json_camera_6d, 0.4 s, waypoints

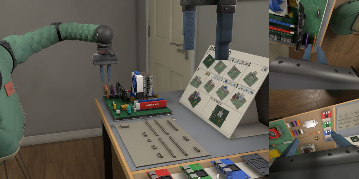R 123 -75 512, 2 96 28, -26 -26 93, 110. L -136 -50 1355, 2 96 27, -96 9 -25, 20. Base. Camera 435, -2 -96 -28
{"right": {"position": [0.123, -0.075, 0.512], "rotation": [-0.965, 0.089, -0.247, -0.262, -0.264, 0.928], "gripper": 0.110}, "left": {"position": [-0.136, -0.050, 1.355], "rotation": [0.261, 0.260, -0.930, -0.965, 0.092, -0.246], "gripper": 0.020}, "base": [0.000, 0.000, 0.000]}

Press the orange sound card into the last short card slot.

{"right": {"position": [0.124, -0.075, 0.512], "rotation": [-0.965, 0.089, -0.247, -0.262, -0.264, 0.928], "gripper": 0.110}, "left": {"position": [-0.135, -0.057, 1.353], "rotation": [0.261, 0.260, -0.930, -0.965, 0.092, -0.245], "gripper": 0.060}, "base": [0.000, 0.000, 0.000]}
